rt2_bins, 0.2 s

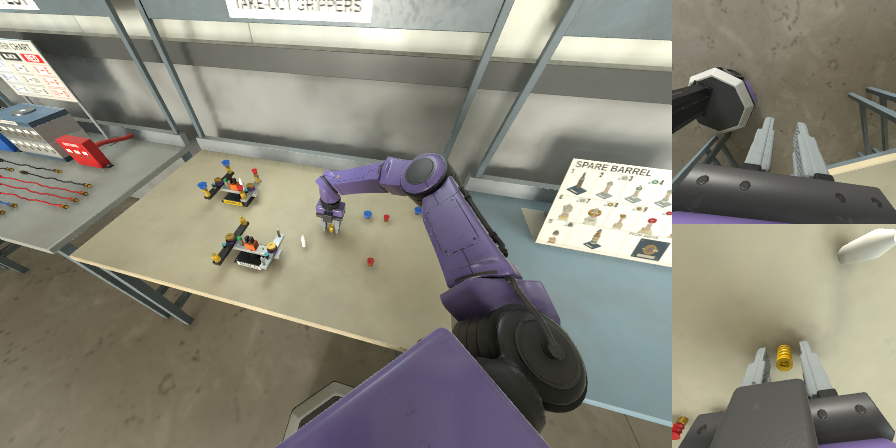R 612 -302 19, 0 0 -100, 70 71 0, 39. L 350 429 221, 0 0 -100, 96 27 0, 26. Base. Head -30 48. Camera 118 -39 669, 58 -33 -75, -50 -87 0

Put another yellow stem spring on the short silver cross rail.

0 128 128 128 128 128 128 254 128 128 128 128 128 128 184 128 128 128 128 128
